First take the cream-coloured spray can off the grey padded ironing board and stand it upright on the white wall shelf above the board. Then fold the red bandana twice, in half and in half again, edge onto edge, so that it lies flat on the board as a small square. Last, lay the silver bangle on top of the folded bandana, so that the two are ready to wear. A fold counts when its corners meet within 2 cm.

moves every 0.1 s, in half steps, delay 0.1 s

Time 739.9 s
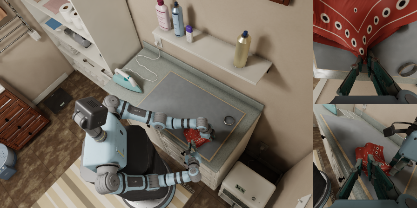C559 R484852371496544590593469519014e426832312 L514862385523597501541489591011e442806393

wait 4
L501502498
L499496498498500501513
L502492499496500501500
L500490500495500504527
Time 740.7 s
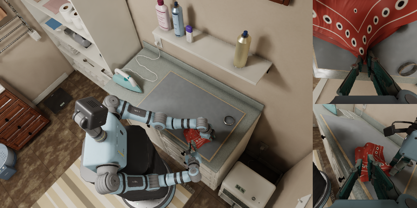C559 R484853371496544590593469519014e426832312 L514862385523597501541490591011e441806393

L501490502495500504500
L500492500495500504520
L501496502494500502500
L502498499
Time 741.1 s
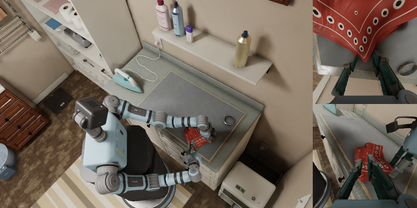C559 R484852371496544590593469519014e426832312 L514859385521598497541494591048e442805394

L502500501498500501500
hold
L500502500
hold
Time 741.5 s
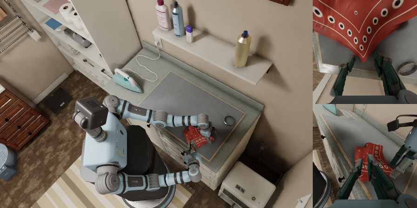C559 R484853371496544590593469519014e426832312 L514859385521598495541496591053e443804395

hold
R510506493499504511495 L502490493496492501488
R523512485498510521486 L502478487490484501475
R530514481500514527500 L505482480484476503500
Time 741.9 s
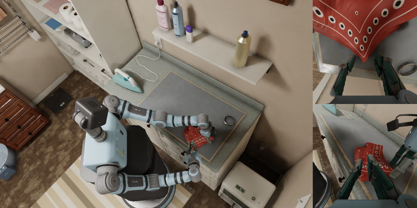C559 R484853371496544590594471518012e427831312 L514858384520598495539497592049e443804395

R526516482499514525500 L505496476480472504481
R518520489498508515500 L505500474478468504500
R508524498 L505500476478468502480
R503524503 L505504476478468502500
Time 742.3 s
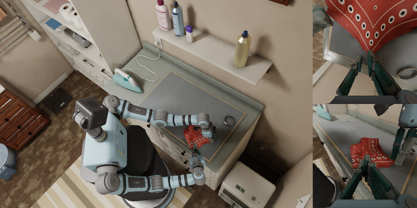C559 R489856367496544590599487511000e432828309 L515855380520597487521509597015e444802395

R502524506 L504508478478470502500
R502520506 L502512487486480502500
R501516504 L501518496
R500510500 L500524500498498501500
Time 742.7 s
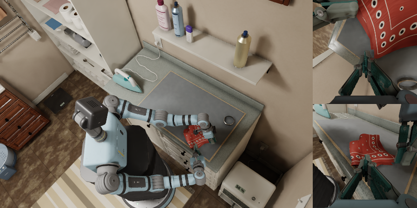C559 R490860368496544590599487511000e433827309 L516856376522595478501523597000e443803395

R502508499 L499524502498500501500
L499516502
hold
hold
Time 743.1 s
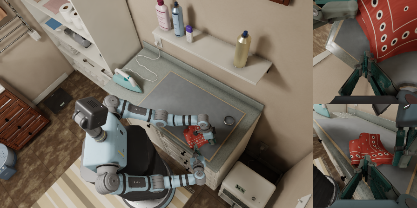C559 R490861368496544590599487511000e433827309 L515860376522595477500524597000e443804396

hold
hold
L502502499
L504502499
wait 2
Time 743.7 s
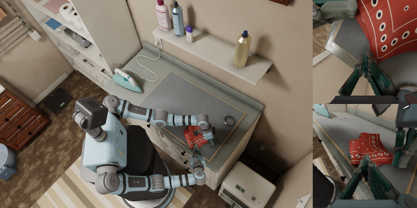C559 R490861368496544590599487511000e433827309 L516860376522595477501524597000e443803396

hold
L499506504
L498508507
L498510509
L502510506
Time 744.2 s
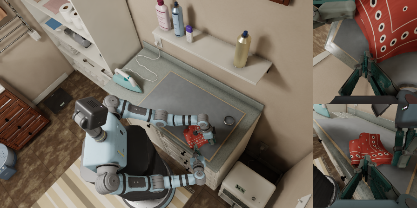C559 R490861368496544590599487511000e433827309 L515861376522595477501524597000e443804396

L502512501
L502512499
L502508501
L505508503
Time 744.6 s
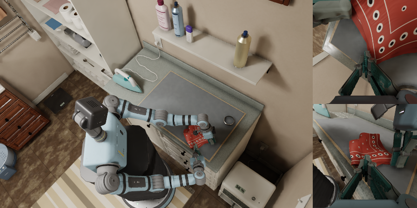C559 R490861368496544590599487511000e433827309 L515862377522595477501524597000e443804397

L509508504501498498500
L512508505501498496500
L514508504501498496500
L514508506501498496500
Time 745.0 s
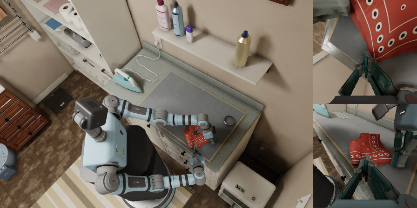C559 R489861368496544590599487511000e433827309 L516862378524594477500523597000e443803397

L515508508501498496500
L515508508500498494500
L514508506500498494500
L512508505501498496500
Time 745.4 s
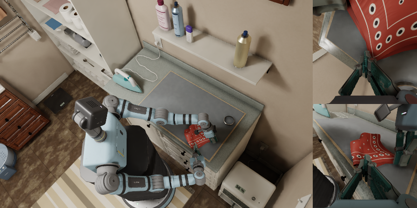C559 R489861368496544590599487511000e433827309 L519862379527594478500523597000e444802398

L512508505501498496500
hold
L507508502
hold
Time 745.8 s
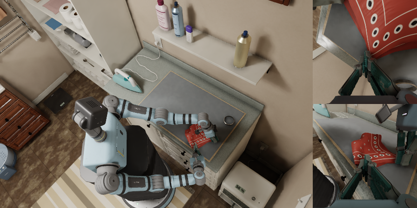C559 R489861368496544590599487511000e433827309 L520862380529593478499523597000e444803398

hold
hold
L505508503499498498500
L507508504501496498500
L510508505501492496500
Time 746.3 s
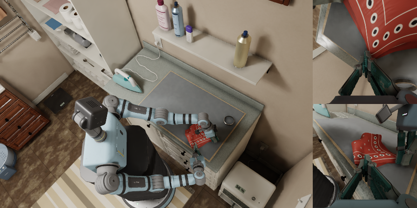C559 R489861368496544590599487511000e433827309 L520862380530593478499523597000e444803398

L512508505501490496500
L512508505501492496500
L509508504501494498500
R502500499 L507508502499494498500
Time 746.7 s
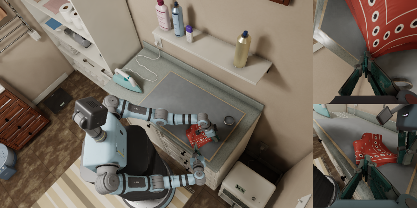C559 R489861368496544590599487511000e433827309 L522862381533592480494523597000e443804398

R502496499
R503490495 L505508503499496498500
R506486492502502501500 L507508504501496498500
R511490488511508503500 L507508504501494498500
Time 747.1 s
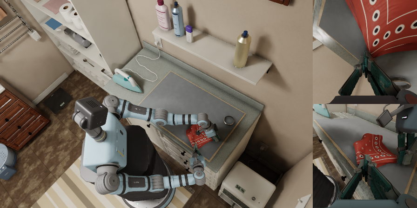C559 R490859368496545589599487511000e433827309 L522862381535592481491523597000e443804398

R518498489521514506500 L509508504501492498500
R523502487525518507500 L507502502
R525502486526518509500 L504496501
R523502485526520509500 L503486497
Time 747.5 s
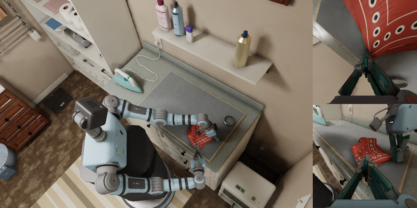C559 R492858365501536593599489503000e432828306 L523861382537592483487523597000e443804398

R523502485525520507500 L501476498500500500524
R521502486525520507500 L498468501500502500500
R521502486525518507500 L495466504500504500540
R514504490516512504500 L495474510500502500537
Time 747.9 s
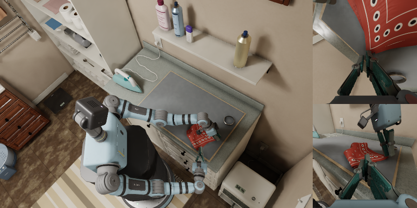C559 R497857362514517598599497486000e432828303 L524857382537591483488523597014e443805397

L496486516501500502538
L500496513
hold
L500502500
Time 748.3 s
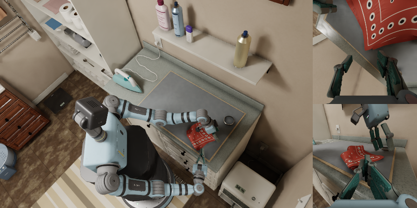C559 R498857361519510598598500481000e433828302 L523852384536592483488522597071e442806398

hold
hold
L500502500
hold
